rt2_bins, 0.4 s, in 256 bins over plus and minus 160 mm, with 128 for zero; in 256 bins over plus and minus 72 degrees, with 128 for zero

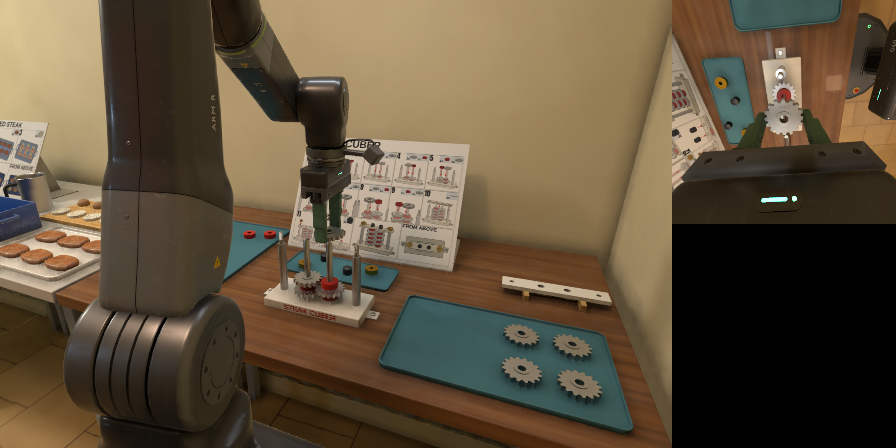R 458 14 165, 0 0 -100, -100 -1 0, 53. Base. Camera -153 -271 443, 85 37 -37, 40 -92 -1

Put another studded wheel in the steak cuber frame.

0 128 128 120 128 128 128 156 128 128 128
